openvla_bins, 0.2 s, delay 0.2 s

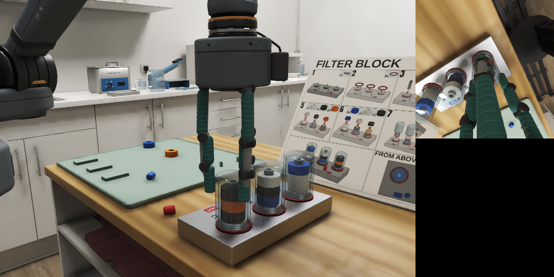R 36 64 495, 2 98 22, -61 18 -77, 50. Base. Camera 267, -2 -98 -22

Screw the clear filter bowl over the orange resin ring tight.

128 128 128 130 203 145 91 128 128 128
